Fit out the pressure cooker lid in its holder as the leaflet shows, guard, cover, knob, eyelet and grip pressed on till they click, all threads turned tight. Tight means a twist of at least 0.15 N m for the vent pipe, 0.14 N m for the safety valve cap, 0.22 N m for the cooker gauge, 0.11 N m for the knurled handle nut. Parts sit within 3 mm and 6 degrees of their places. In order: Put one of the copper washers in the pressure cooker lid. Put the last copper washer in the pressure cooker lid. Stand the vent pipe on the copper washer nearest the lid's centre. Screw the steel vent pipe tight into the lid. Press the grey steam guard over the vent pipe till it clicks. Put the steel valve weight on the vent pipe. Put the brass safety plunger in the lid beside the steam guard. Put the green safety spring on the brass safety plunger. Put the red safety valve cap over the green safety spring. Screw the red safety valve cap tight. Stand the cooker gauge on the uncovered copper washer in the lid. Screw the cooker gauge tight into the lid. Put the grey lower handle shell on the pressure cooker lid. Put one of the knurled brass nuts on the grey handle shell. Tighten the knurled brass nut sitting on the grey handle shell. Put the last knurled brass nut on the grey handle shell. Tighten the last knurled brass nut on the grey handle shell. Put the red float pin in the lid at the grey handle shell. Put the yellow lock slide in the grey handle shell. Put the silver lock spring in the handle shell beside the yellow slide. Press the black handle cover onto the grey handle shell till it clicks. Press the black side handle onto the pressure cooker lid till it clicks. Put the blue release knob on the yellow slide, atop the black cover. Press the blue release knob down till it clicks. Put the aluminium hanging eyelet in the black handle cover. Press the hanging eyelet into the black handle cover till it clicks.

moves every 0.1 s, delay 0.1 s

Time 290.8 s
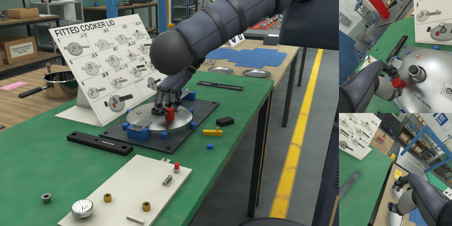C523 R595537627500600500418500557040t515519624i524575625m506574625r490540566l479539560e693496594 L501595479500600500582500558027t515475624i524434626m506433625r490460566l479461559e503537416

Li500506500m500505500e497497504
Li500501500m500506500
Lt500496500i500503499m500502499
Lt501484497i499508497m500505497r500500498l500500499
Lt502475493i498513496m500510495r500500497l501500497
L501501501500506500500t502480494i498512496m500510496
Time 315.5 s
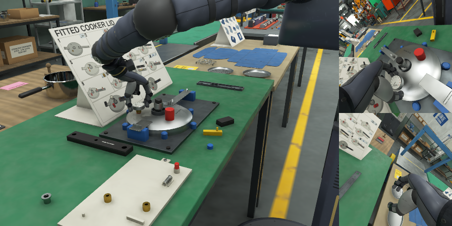C523 R595537627500600500418500557040t515519624i524575625m506574625r490540566l479539560e693497594 L475597492500600499435499424048t515485624i524422625m506422625r490459561l479460555e496518416

L500499501501462501500r500502503l500501504e506483477
L500499502500470501500r500501503l500500502e501479489
L500499502500473500500e499477494
L500500500501475500500r500499501
L500500499501478500500r500499501
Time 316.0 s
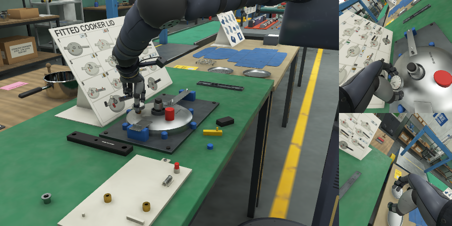C523 R595537627500600500418500557040t515519624i524575625m506574625r490540566l479539560e693497594 L475597492500600499500499400048t515485624i524422625m506422625r490461564l478461559e499509405

L501500499500480499500r500499501
L501500500500480500500
L500500501500480500500r500500501
L500500501500479500500
L500501500500473500500
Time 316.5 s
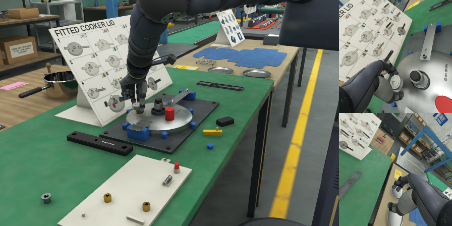C523 R595537627500600500418500557040t515519624i524575625m506574625r490540566l479539560e693497594 L476597492500600500539500408048t515485624i524422625m506422625r490460566l478461560e500508403

L499500500500466500500e502515501
L498499500500461501500
L498500501500455501500
L499501501500450500500e491518531
L500501501500447500500
